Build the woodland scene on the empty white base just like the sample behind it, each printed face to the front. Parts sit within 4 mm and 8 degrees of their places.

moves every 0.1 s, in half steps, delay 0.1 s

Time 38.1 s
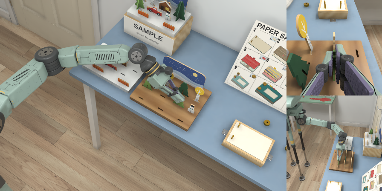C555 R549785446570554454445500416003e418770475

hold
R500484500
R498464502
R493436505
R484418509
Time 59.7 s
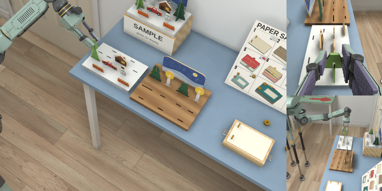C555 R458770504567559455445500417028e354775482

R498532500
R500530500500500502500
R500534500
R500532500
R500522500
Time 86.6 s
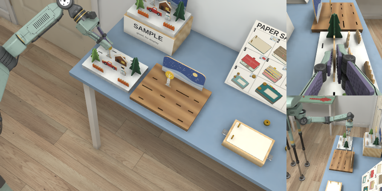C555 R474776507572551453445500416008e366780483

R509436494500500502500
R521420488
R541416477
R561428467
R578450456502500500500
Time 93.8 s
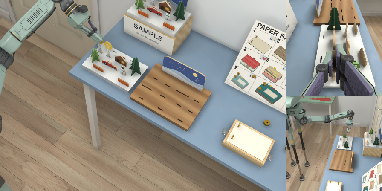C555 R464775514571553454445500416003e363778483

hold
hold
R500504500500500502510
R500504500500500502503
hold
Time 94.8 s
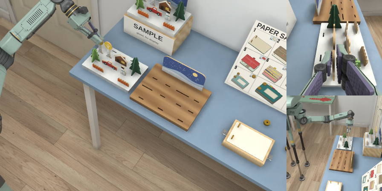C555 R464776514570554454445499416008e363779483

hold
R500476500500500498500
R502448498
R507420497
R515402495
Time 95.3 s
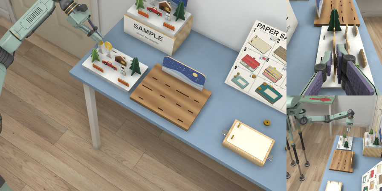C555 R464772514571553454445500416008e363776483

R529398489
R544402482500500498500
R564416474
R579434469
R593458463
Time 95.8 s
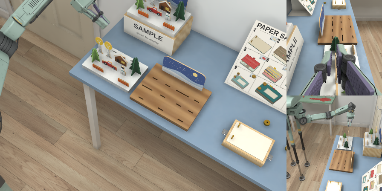C555 R474747510571553454445500416008e372760487

R599482460498500498508
R606500459
R603514461
R601524461
R599530460
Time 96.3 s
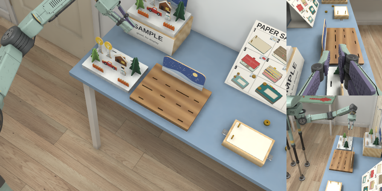C555 R499742500571552453445500417016e390754486

R601534461
R601536461
R601536461500498498500
R597536462
R599538460
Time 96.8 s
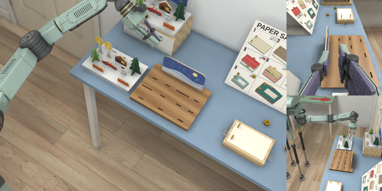C555 R523749490571552452444500417016e408755481

R599536462
R595536463
R588536466
R563536478
R535534488
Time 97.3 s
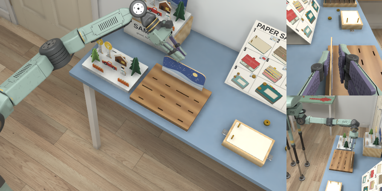C555 R549759480571552453445500417016e429753470

R513522498
R504508501
hold
hold
R500520502498500500500
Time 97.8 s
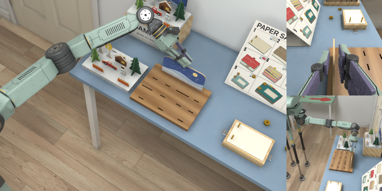C555 R556764477572552453445500416016e433754467

R500538502
R500550502
R500544500500500500484
R500532500
R500516500
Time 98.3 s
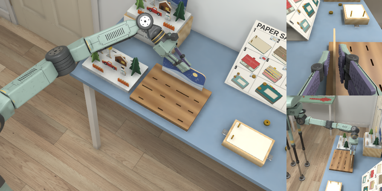C555 R556773477572551453445499416016e432759467

R500506500
hold
hold
R500482500
R498462500
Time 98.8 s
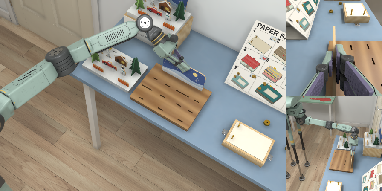C555 R556775477572551453445500416003e432760468

R487436504
R471428513
R441438529
R417462541
R401486548
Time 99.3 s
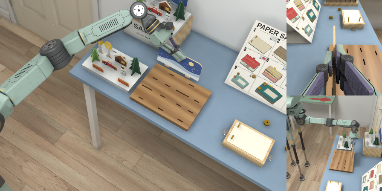C555 R547760481572552453446500416003e427754471

R397498547
R395504549
R395504549
R395506549
R394504551
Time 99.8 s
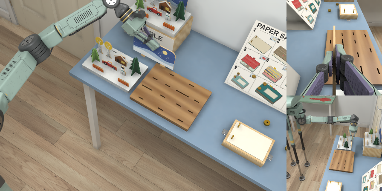C555 R520760494572551453446500416003e404760482

R397504547
R399508548
R410522544
R428538535
R457546520
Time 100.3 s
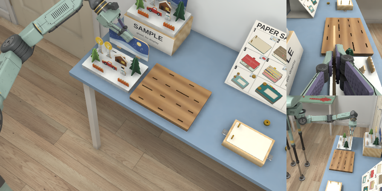C555 R495763506572551453446500416003e385766486

R482544507
R498528500
hold
R500502502
hold
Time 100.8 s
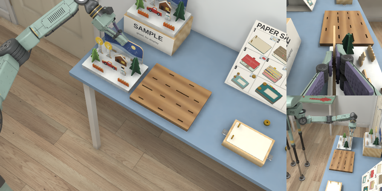C555 R491770508572551453445500416003e380771485

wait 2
R500502498
R500506498
R500510500
R500510500
R500512500
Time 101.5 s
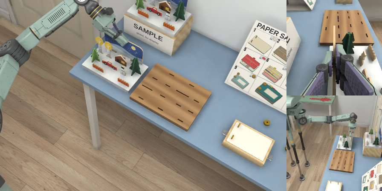C555 R491771508572551453445500416003e380772485

R500516500
R500514500
R500510500
hold
hold
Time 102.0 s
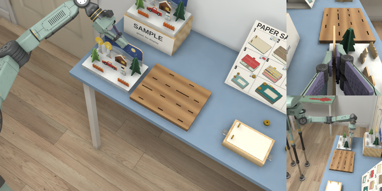C555 R491774508572551453445500416003e380774485

R500502500500500500510
R500502500500500500503
hold
hold
hold
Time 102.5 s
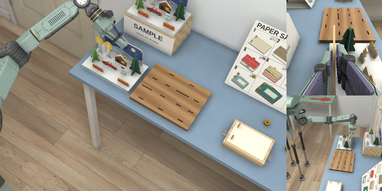C555 R491775508572551453445500416008e380774485

R500500500
hold
hold
R500476500
R500448500500500500540
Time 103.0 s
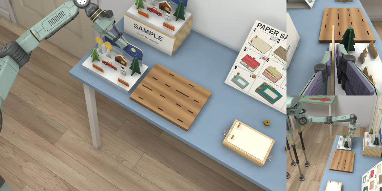C555 R491775508572551453445500416008e380774485

R498422498500500500540
R493418495500500500540e507462505
R469424480500500500540
R444434461500500500540
R427448447500500500540
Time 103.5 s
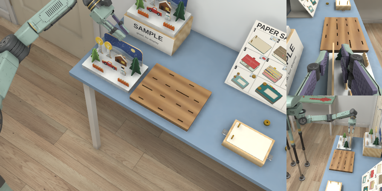C555 R489757506572551453445500416030e380766486

R420462442500500500540
R418474441500502500532
R421480444498502500500
R439486456
R457492469
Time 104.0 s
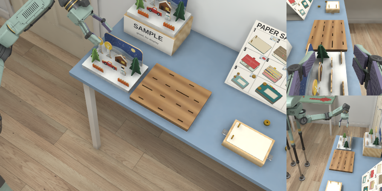C555 R469747492572551454446500416074e360769484

R479498484
hold
hold
R500500500
hold
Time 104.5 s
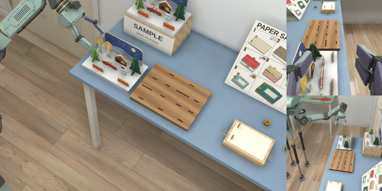C555 R463746487572551453445500416080e356770483

hold
hold
hold
hold
hold
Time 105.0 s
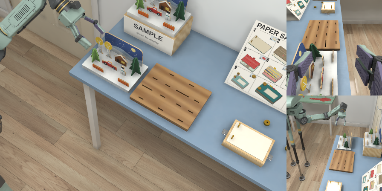C555 R463746487572551453445500416080e356770483

hold
hold
hold
hold
hold
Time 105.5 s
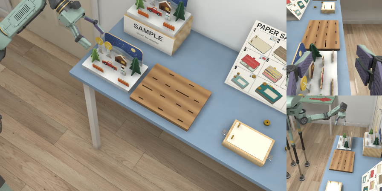C555 R463746487572551453445500416080e356770483

hold
hold
hold
hold
hold
